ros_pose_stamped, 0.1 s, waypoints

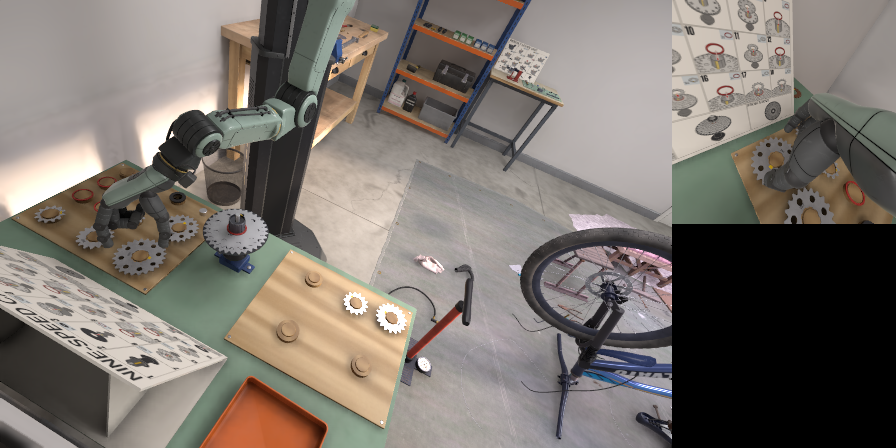R 388 -504 65, 30 -6 -95, -23 -97 -1, 53, tips 19 7 149, 20 106 150, 8 52 90, -13 48 80. Base. Camera 900 -448 637, -56 48 -68, 43 87 26
pose: {position: {x: 0.3880, y: -0.5042, z: 0.0651}, orientation: {x: 0.982, y: -0.113, z: 0.153, w: 0.014}}
gripper: {position: 0.0533}
thumb: {thumb_x: 0.0195, thumb_y: 0.0068, thumb_z: 0.1491}
index: {index_x: 0.0196, index_y: 0.1060, index_z: 0.1500}
middle: {middle_x: 0.0078, middle_y: 0.0524, middle_z: 0.0899}
ring: {ring_x: -0.0134, ring_y: 0.0483, ring_z: 0.0800}
base: {forward: 0.0000, left: 0.0000, turn_left: 0.000}

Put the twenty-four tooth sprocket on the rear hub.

pose: {position: {x: 0.3877, y: -0.5056, z: 0.0509}, orientation: {x: 0.982, y: -0.121, z: 0.147, w: 0.020}}
gripper: {position: 0.0530}
thumb: {thumb_x: 0.0194, thumb_y: 0.0069, thumb_z: 0.1491}
index: {index_x: 0.0197, index_y: 0.1060, index_z: 0.1494}
middle: {middle_x: 0.0071, middle_y: 0.0524, middle_z: 0.0895}
ring: {ring_x: -0.0134, ring_y: 0.0483, ring_z: 0.0803}
base: {forward: 0.0003, left: 0.0000, turn_left: 0.001}
